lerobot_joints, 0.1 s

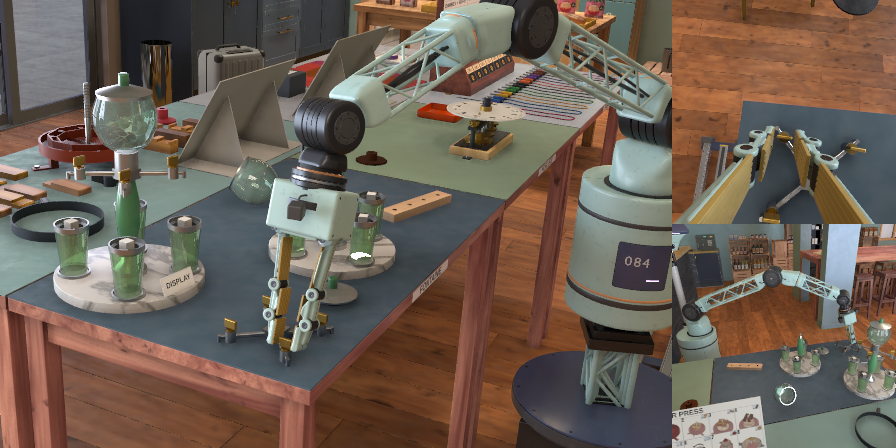R joints 41 63 48 7 52 -22, 917 -735 48, 28 -12 -95, -38 -92 0, 32. Torso joints 18. Camera 2210 -547 738, -93 -9 -36, -11 99 5
{"j1.pos": 41.3, "j2.pos": 63.1, "j3.pos": 48.3, "j4.pos": 7.1, "j5.pos": 52.0, "j6.pos": -22.3, "grip.pos": 18, "t1.pos": 18.2}

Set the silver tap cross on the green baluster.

{"j1.pos": 41.6, "j2.pos": 62.5, "j3.pos": 46.1, "j4.pos": 6.6, "j5.pos": 56.1, "j6.pos": -21.9, "grip.pos": 32, "t1.pos": 18.3}
